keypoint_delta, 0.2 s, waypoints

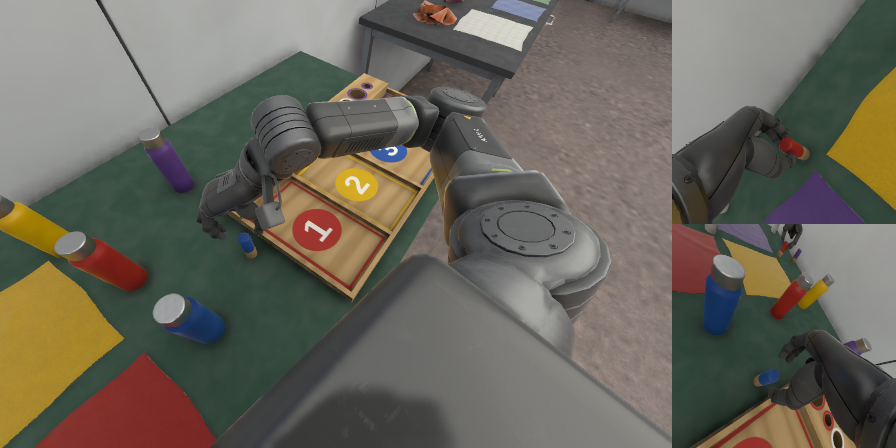R -151 410 236, 0 100 0, -100 0 -8, 50, tips 15 15 124, 23 79 126, 7 79 125, -10 40 66, -21 39 60. L -738 451 -3, 0 100 0, 57 0 -82, 14, tips 15 -31 124, 23 -63 126, 6 -55 124, -10 -43 56, -22 -42 51. Base. Head -43 54. Camera 1314, 5 85 53, 100 -6 0

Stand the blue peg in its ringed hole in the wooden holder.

R500503500493500500506500501t500507500i500495500m500495500r500500500l501500500 L500500500493500511508500489t502490497i499511496m500500500r500500500l501500500
